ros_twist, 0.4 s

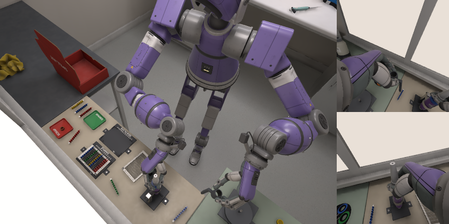R 585 35 965, 44 48 -76, 74 -67 1, 0, tips 25 46 118, 16 63 125, 6 45 63, -10 44 55. L 543 225 1076, 36 -55 -75, -84 -54 0, 21, tips 16 -29 124, 21 -65 126, 4 -65 125, -12 -60 122. Base. Camera 751 128 1737, -51 -22 -83, -45 89 4

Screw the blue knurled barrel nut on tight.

right_twist: {linear: {x: -0.002, y: -0.011, z: 0.003}, angular: {x: -0.01, y: 0.02, z: -0.02}}
right_gripper: {position: 0.000}
right_thumb: {thumb_x: 0.004, thumb_y: -0.032, thumb_z: 0.011}
right_index: {index_x: -0.006, index_y: 0.052, index_z: 0.017}
right_middle: {middle_x: 0.000, middle_y: 0.000, middle_z: 0.000}
right_ring: {ring_x: 0.000, ring_y: 0.000, ring_z: 0.000}
left_twist: {linear: {x: 0.002, y: -0.015, z: 0.017}, angular: {x: 0.02, y: 0.00, z: -0.02}}
left_gripper: {position: 0.006}
left_thumb: {thumb_x: 0.000, thumb_y: 0.000, thumb_z: 0.000}
left_index: {index_x: 0.000, index_y: 0.000, index_z: 0.000}
left_middle: {middle_x: 0.000, middle_y: 0.000, middle_z: 0.000}
left_ring: {ring_x: 0.000, ring_y: 0.000, ring_z: 0.000}
cmd_vel: {linear: {x: 0.000, y: 0.000}, angular: {z: 0.000}}
